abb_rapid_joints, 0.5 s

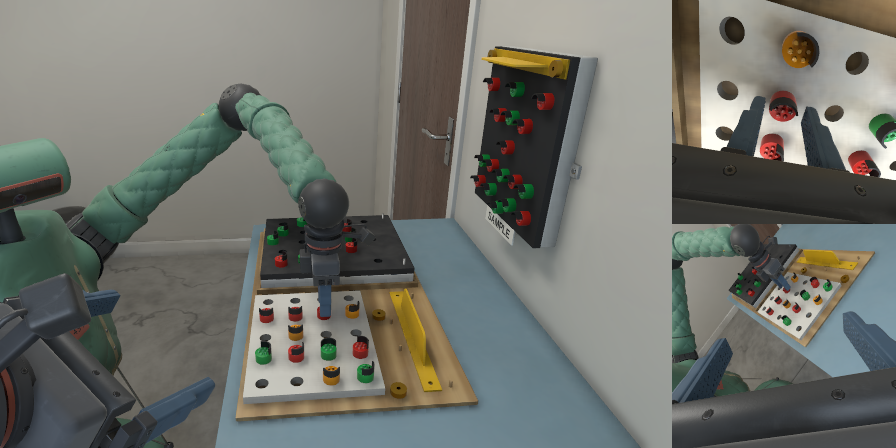R joints 64 101 -24 104 153 -77 -15, 493 -568 310, 43 81 -40, 73 -57 -37, 110. L joints 130 13 -111 97 -52 77 -107, 672 -142 53, 0 0 -100, 0 -100 0, 37. Torso joints 270. Base. Camera 617 -886 561, 9 91 -41, 99 -10 1
T_ROB_R: MoveAbsJ [64.2,100.6,-24.0,104.0,153.2,-77.1,-14.9], vmax, fine, tool0;
T_ROB_R: g_MoveTo 110.0;
T_ROB_L: MoveAbsJ [129.5,12.5,-110.5,96.7,-52.3,77.1,-107.2], vmax, fine, tool0;
T_ROB_L: g_MoveTo 37.2;
Set_torso [270.0];
Set_base [0.0,0.0,0.0];

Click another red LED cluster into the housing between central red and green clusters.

T_ROB_R: MoveAbsJ [64.2,100.7,-24.1,104.1,153.3,-77.1,-14.9], vmax, fine, tool0;
T_ROB_L: MoveAbsJ [128.9,12.6,-110.9,97.5,-53.1,76.1,-106.6], vmax, fine, tool0;
Set_base [0.1,0.0,0.0];
